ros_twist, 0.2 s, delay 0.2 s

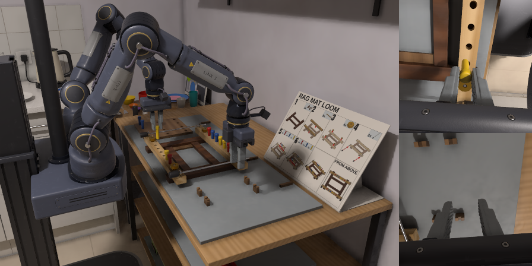R 460 -379 153, 0 0 -100, 0 -100 0, 35. L 337 41 144, 0 0 -100, -100 1 0, 17. Base. Camera -33 -1215 645, 37 85 -38, 91 -41 -1

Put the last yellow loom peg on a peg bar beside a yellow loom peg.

right_twist: {linear: {x: 0.000, y: -0.002, z: -0.001}, angular: {x: 0.00, y: 0.00, z: 0.00}}
right_gripper: {position: 0.035}
left_twist: {linear: {x: -0.008, y: -0.151, z: -0.032}, angular: {x: 0.00, y: 0.00, z: 0.00}}
left_gripper: {position: 0.013}
cmd_vel: {linear: {x: 0.000, y: 0.000}, angular: {z: 0.00}}
